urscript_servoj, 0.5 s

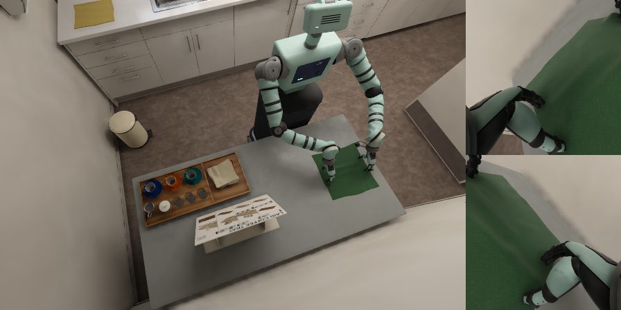R joints 52 13 -50 68 40 -84 83, 564 -24 856, -5 0 -100, 100 -4 -5, 61, tips 12 3 105, 18 75 105, 4 77 106. L joints 43 37 -43 77 53 -70 58, 581 218 856, -6 0 -100, -100 4 6, 70, tips 13 1 104, 17 -80 105, 4 -82 105. Torso joints 320. Base. Camera 757 -658 2066, -38 12 -92, 33 94 -2
servoj([0.9046, 0.2195, -0.8739, 1.1812, 0.6999, -1.4683, 1.4517]) # right
rq_move(62) # right
set_thumb([0.012, 0.003, 0.105]) # right
set_index([0.018, 0.075, 0.105]) # right
set_middle([0.004, 0.077, 0.106]) # right
servoj([0.7542, 0.6476, -0.7477, 1.3379, 0.9227, -1.2167, 1.0052]) # left
rq_move(35) # left
set_thumb([0.013, 0.001, 0.104]) # left
set_index([0.017, -0.080, 0.105]) # left
set_middle([0.004, -0.082, 0.105]) # left
set_torso([0.320])
set_base([0.000, 0.000, 0.0000])

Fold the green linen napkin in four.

servoj([0.9053, 0.2255, -0.8596, 1.2074, 0.7178, -1.5019, 1.4551]) # right
rq_move(64) # right
set_middle([0.004, 0.076, 0.105]) # right
servoj([0.7580, 0.6553, -0.7424, 1.3544, 0.9394, -1.2400, 1.0135]) # left
rq_move(37) # left
set_middle([0.004, -0.080, 0.106]) # left
set_base([0.000, 0.000, 0.0001])
